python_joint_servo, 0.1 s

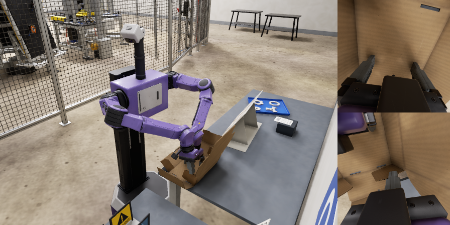R joints 108 32 58 95 -69 -69 -15, 571 -136 876, 25 2 -97, 96 8 25, 0. L joints 98 6 58 81 -55 -72 4, 491 -17 795, 0 0 -100, -100 -8 0, 93. Torso joints 715. Base. Camera 1141 -919 1733, -60 64 -47, 73 68 0
right.servo_j([1.891, 0.566, 1.014, 1.656, -1.209, -1.209, -0.254])
right.gripper.move(0.000)
left.servo_j([1.712, 0.100, 1.018, 1.407, -0.963, -1.262, 0.062])
left.gripper.move(0.093)
torso.move(0.715)
base.move(0.000, 0.000, 0.000)

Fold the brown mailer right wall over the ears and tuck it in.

right.servo_j([1.901, 0.596, 0.980, 1.741, -1.291, -1.164, -0.193])
left.servo_j([1.695, 0.093, 1.011, 1.392, -0.975, -1.253, 0.052])
left.gripper.move(0.094)
torso.move(0.714)
